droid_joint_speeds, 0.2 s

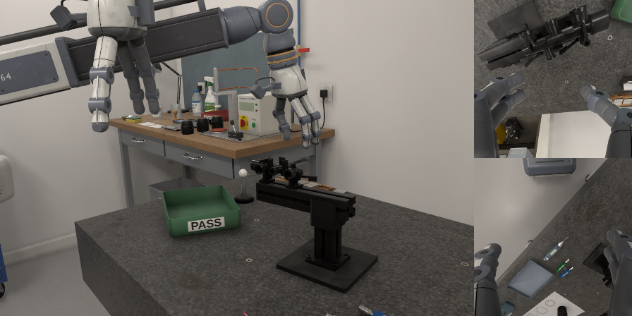R joints -22 115 132 0 -115 -69, 517 14 351, 0 0 -100, 0 100 0, 126, tips 0 -75 146, 12 74 147, -12 74 147. L joints 14 100 258 -3 -89 -72, 743 353 248, 18 9 -98, -53 85 -2, 69, tips 0 44 146, 12 -43 147, -12 -43 147. Torso joints 705. Camera 721 -466 404, -13 96 -24, 99 12 -4

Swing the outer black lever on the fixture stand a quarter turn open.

[0.00, 0.00, 0.000, 0.00, 0.00, 0.00, 0.00, 0.000, 0.000, 0.000, 0.000, 0.000, 0.000, 0.000, 0.000, 0.000, -0.01, -0.20, -0.023, -0.28, 1.00, 0.05, 0.44, 0.000, 0.000, 0.000, 0.000, 0.000, 0.000, 0.000, 0.000, 0.000, 0.000]
